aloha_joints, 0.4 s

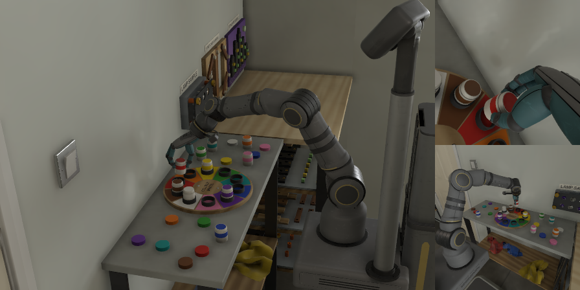R joints -10 24 -34 91 56 46 -69, 579 -72 91, 8 3 -100, 94 32 9, 29, tips 13 19 104, 18 60 105, 4 61 105. Torso joints 447. Base. Camera -4 1459 952, 26 -86 -44, -96 -27 -4
[-0.171, 0.416, -0.588, 1.582, 0.971, 0.795, -1.200, 0.35, 0.013, 0.019, 0.104, 0.018, 0.060, 0.105, 0.004, 0.061, 0.105, 0.447, 0.000, 0.000, 0.000]

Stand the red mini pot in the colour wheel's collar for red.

[-0.119, 0.495, -0.553, 1.572, 1.072, 0.740, -1.273, 0.17, 0.015, 0.041, 0.097, 0.017, 0.045, 0.101, 0.004, 0.053, 0.103, 0.448, 0.000, 0.000, 0.000]
